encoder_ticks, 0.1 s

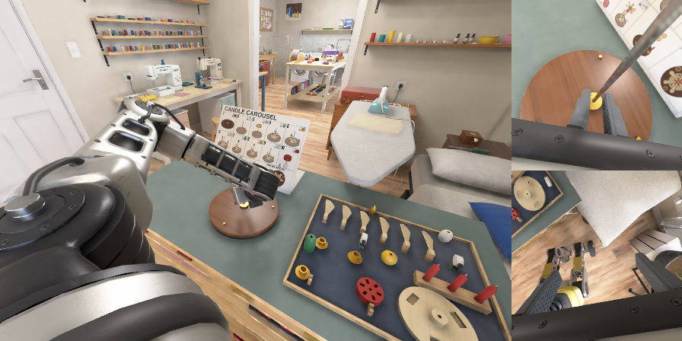R joints 161 65 -120 107 128 -116 44, 300 -320 454, 0 0 -100, 0 -100 0, 110. L joints 91 70 -124 110 38 -84 -50, 400 486 85, 20 68 -71, 96 -28 0, 19. Torso joints 412. Base. Head 50 34. Camera 97 68 534, 53 63 -56, 77 -64 0
3882,2785,682,3270,3508,732,2545,110,3085,2846,633,3297,2486,1089,1477,19,412,0,0,2048,2616,2434

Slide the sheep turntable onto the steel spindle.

3882,2785,682,3270,3508,732,2545,110,3085,2846,633,3297,2486,1089,1477,19,412,0,0,2048,2615,2434
